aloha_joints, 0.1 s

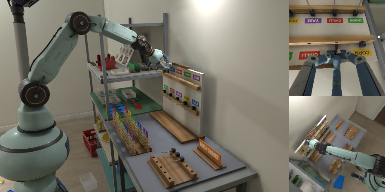R joints -11 29 81 -21 16 -33, 740 119 377, 76 6 -65, 30 85 43, 11, tips 0 -15 146, 13 9 147, 8 -5 130. Torso joints 312. Base. Camera 102 -1073 636, 35 88 -31, 92 -38 -4
[-0.190, 0.504, 1.416, -0.360, 0.287, -0.568, 0.07, 0.000, -0.015, 0.146, 0.013, 0.009, 0.147, 0.008, -0.005, 0.130, 0.312, 0.000, 0.000, 0.000]

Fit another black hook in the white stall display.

[-0.187, 0.526, 1.383, -0.343, 0.290, -0.587, 0.00, 0.000, -0.009, 0.144, 0.007, 0.002, 0.144, 0.008, -0.005, 0.130, 0.312, 0.000, 0.000, 0.000]
